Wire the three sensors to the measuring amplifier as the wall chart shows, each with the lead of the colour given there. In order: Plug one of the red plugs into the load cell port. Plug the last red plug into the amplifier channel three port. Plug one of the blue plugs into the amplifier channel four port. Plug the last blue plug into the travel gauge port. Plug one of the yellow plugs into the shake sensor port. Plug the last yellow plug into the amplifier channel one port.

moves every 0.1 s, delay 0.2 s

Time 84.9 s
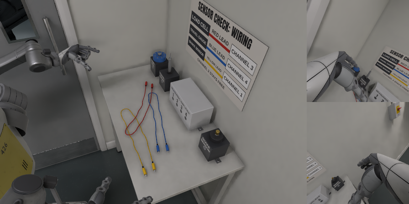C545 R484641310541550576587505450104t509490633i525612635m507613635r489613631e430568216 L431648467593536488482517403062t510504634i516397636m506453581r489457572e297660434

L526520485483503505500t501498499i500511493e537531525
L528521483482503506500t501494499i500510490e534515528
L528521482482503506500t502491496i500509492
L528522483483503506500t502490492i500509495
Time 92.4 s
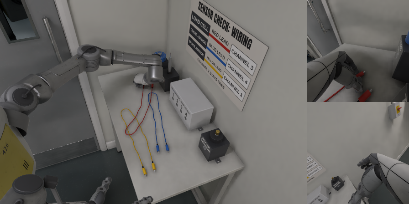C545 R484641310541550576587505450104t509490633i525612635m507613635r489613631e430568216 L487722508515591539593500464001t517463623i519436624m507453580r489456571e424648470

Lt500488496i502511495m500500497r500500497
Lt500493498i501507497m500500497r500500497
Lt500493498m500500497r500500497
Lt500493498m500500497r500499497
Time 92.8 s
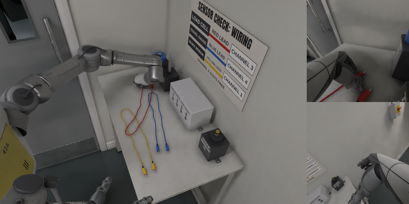C545 R484641310541550576587505450104t509490633i525612635m507613635r489613631e430568216 L487722508515591539593500464000t518461621i519438622m507453576r489456568e424649470

Lt500493498i501507497m500500497r500499497
L499494499t500494499i501505498m500500497r500499497
L499489499t500495499i501504498m500500497r500499497
L498483499499504499500t500496499m500499497
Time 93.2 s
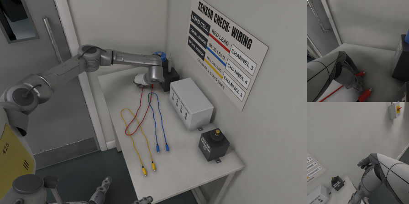C545 R484641310541550576587505450104t509490633i525612635m507613635r489613631e430568216 L487722508515591539593500464000t518461621i519438623m507453572r489455564e424649470

L498479500498510498500t500496498i501504498r500499499
L496477504498514497500t500495498
L495476508497517497500t500494498i501505498m500499499
L494479513496518497500t500494498i501506497
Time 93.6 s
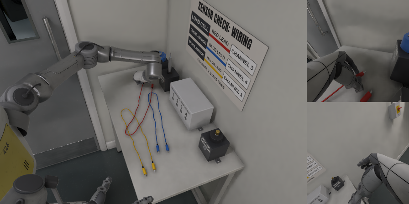C545 R484641310541550576587505450104t509490633i525612635m507613635r489613631e430568216 L487716508519591537591498458001t518462622i519437623m507452568r489454561e420644473

L493482517496518496500t500493498i501507497
L492486521497519496500t500492497
L491490523496519496500t500492497i501508496
L491494524496519496500t500491497
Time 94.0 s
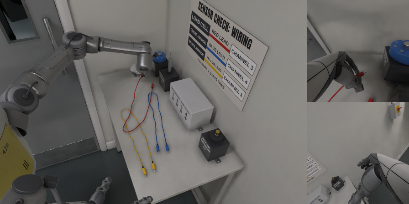C545 R484641310541550576587505450104t509490633i525612635m507613635r489613631e430568216 L485708514531591526577492436001t518462622i519437623m507451568r489454561e408634477

L493497525497518495500t500491497
L498501524497518495500t500491498i501508497
L504506523496519496500t500492498
L507510518497517496500t500491497
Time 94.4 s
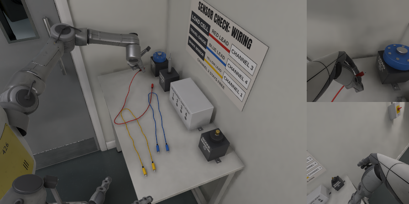C545 R484641310541550576587505450104t509490633i525612635m507613635r489613631e430568216 L483706523541590511555484418001t518461622i519438623m507451568r489454561e397627479

L509511512498515496500t500491497i502509496
L507508507498511497500t500491497
L504505504499506498500t500491497
L501502501500503498500t500491497
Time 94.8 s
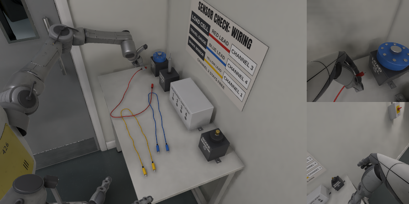C545 R484641311541550576587505450104t509490633i525612635m507613635r489613631e430568216 L486710531546588495532478408001t518461622i519437623m507451568r489454561e395629479

Lt500493498i501507498
Lt500496499i500504499
Lt500496499m500501501
Lt500495498m500501502r500500501
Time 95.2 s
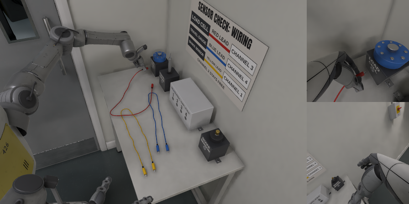C545 R484641310541550576587505450104t509490633i525612635m507613635r489613631e430568216 L488711532548587491525476406001t518461622i520438624m507451568r489454561e395631479

L501499500500500501500t500492497i501508496
L505498501499499502500t501490496i502510495
L509498502t500490496m500499499r500500499
L511498504500499501500t500489496i502510495
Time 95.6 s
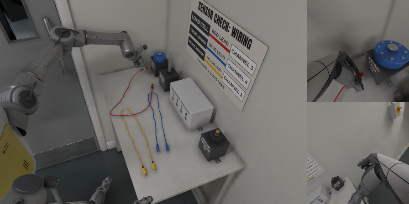C545 R484641310541550576587505450104t509490633i525612635m507613635r489613631e430568216 L488711532547588491526476406000t518461622i519437624m507452569r489454561e395631479

L510498503t500490496
L506498502t500490496
L503498500t500490496
L501498500t500490497
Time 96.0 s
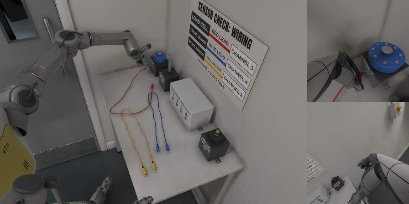C545 R484641310541550576587505450104t509490633i525612635m507613635r489613631e430568216 L493711534546588490527476407000t518461622i519438624m507451568r489454560e400635479

L501498500t500490497
Lt500490497
L502499500t500488495i502512494
L503499500t501486495i503514493
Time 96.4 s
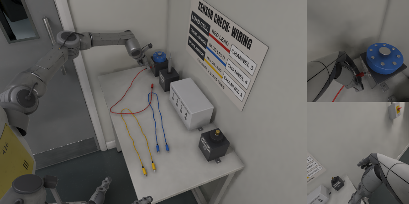C545 R484641310541550576587505450104t509490633i525612635m507613635r489613631e430568216 L494711534546588491527476407000t518461622i519438624m507451568r489454560e401636479

L505498500t501483493i503516491
L507498501t501481493i503518490
L508499501t501480491i501520488
L509499500t502479491
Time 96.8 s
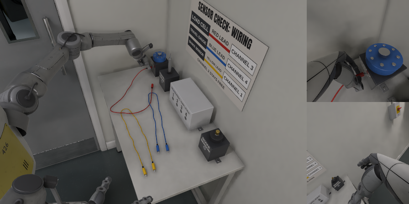C545 R484641310541550576587505450104t509490633i525612635m507613635r489613631e430568216 L494711535546589491528476407000t518460622i522438624m507451568r489454560e402637478

L508499500t502478490
Lt502478490
Lt502478490
Lt502478490
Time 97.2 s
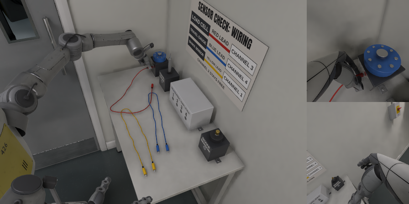C545 R483641310541550576587505450104t509490633i525612635m507613635r489613631e430568216 L496711536546589491528476407000t518460622i520439623m507451568r489454560e405638478

Lt502478490
L503499498t502478490
L501499498t502478490
L499499497t502478490
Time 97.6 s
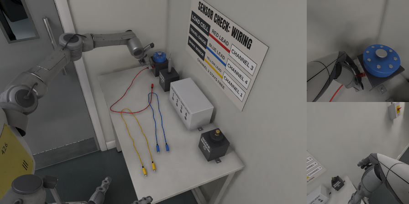C545 R483641310541550576587505450104t509490633i525612635m507613635r489613631e430568216 L496711536546588491528476407000t518460622i520439623m507451568r489454560e405638478

L498499496t502478490
L498499497t502479491
Lt502479491
Lt502479490
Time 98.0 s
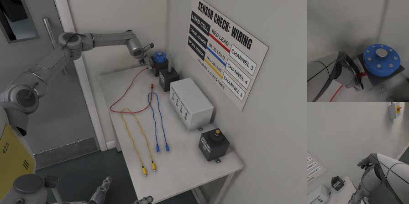C545 R484641311541550576587505450104t509490633i525612635m507613635r489613631e430568216 L496711535546588491528476407000t518460622i520439623m507451568r489454560e404637478

Lt502479490
Lt502482492i503517490
Lt501492497i501508496
Lt500501500i501500500
Li501499500
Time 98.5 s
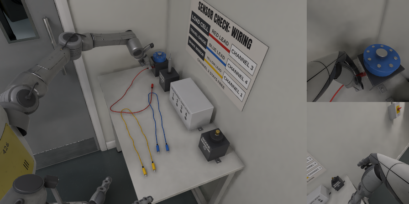C545 R484641310541550576587505450104t509490633i525612635m507613635r489613631e430568216 L496711535546588491527476407000t518460622i519439623m507451568r489454560e403637478

Lt500501500
Li500499500
Lt500502500i500498500
Lt499506500i499494500m500501502r500501502
Lt499508500i499493500m500501506r500501505
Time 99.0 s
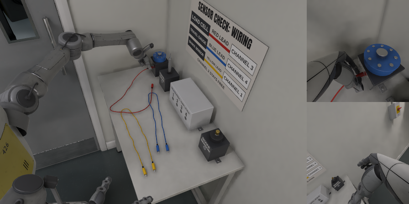C545 R484641310541550576587505450104t509490633i525612635m507613635r489613631e430568216 L495711535546588491527476407002t518462622i520436624m507451568r489454560e403637478

Lt499505500i498496500m500500506r500503507
Li499499500m500500507r500502507
L496494498500500499500t500499500m500501506r500501505
L492490496501500497500m500501505r500500503
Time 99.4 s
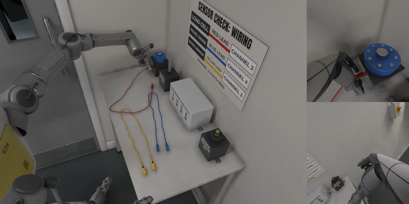C545 R484641310541550576587505450104t509490633i525612635m507613635r489613631e430568216 L495711535546588491527476407012t516469622i518430624m507452574r489456566e403637478

L487483494502499495500m500500502r500500502
L482476491502498493500m500500501
L480474484502495494500m500500501
L481476477502491496500
